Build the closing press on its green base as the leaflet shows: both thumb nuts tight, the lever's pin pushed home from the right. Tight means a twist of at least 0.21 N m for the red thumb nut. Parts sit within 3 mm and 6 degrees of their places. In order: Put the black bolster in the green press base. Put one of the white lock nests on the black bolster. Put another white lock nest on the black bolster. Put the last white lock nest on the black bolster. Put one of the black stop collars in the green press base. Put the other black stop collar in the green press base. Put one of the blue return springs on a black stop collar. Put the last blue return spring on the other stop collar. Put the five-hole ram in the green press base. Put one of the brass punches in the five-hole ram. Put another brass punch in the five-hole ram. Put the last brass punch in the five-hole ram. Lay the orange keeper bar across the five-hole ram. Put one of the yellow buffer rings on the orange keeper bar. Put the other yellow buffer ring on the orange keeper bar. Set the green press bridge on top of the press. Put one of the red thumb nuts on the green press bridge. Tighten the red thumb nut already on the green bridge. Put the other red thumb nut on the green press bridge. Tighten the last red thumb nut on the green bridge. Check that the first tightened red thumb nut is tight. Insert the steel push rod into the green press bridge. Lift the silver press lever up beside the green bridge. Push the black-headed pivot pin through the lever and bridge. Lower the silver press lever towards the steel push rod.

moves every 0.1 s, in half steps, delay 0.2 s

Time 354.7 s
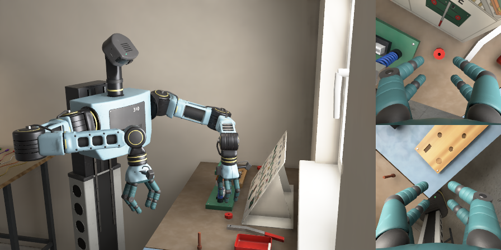C516 R464651554509598485416499446032t519476631i519524631m481524631r481476631e383598551 L537682633499600501530501405047t519532631i519468631m481469631r481531631e532624709

L499518503499488498500
hold
hold
hold
L503520501t500494500i500505499m500505500r500495500
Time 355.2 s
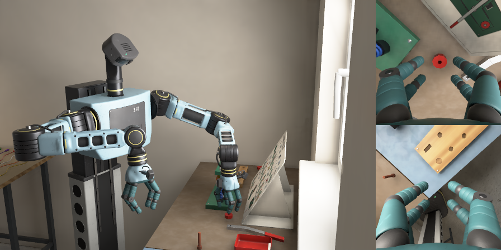C516 R464651554509598485416500446032t519476631i519524631m481524631r481476631e383598551 L536691633500600501550501413047t519532631i519468631m481469631r481531631e531628709

L504540500t500490500m500510500r500490500
L504550500t500495500i500505499m500506500r500494500
L502546499t500495500i500505500m500504500r500496500
L500530500m500503500r500497500
Li500504500
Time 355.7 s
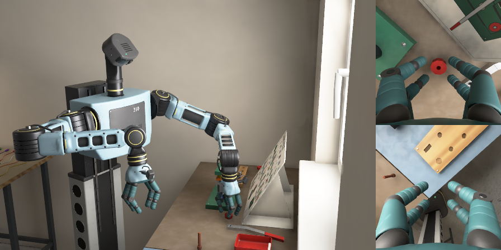C516 R464651554509598485416499446032t519476631i519524631m481524631r481476631e383598551 L537697633500600501550501413035t519524631i519473631m481475631r481524631e530630708

Li500502500m500502500r500498500
Lt500493498i500509498m500509498r500491498
L499500503t500498500i500503500m500503500r500498500
Lt500494499i500509498m500509498r500491498
Lt500503501i500498501m500497501r500503501
